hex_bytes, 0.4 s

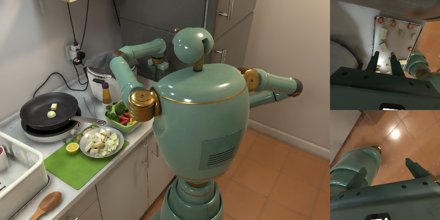R 392 1158 1252, 0 100 0, 91 0 41, 110. L -24 905 1431, 1 100 0, 80 -1 -60, 33. Base. Camera 1869, 1 61 79, 100 -1 0

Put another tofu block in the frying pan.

8008008008008008000009E274A9B78047C98B1B23800800800
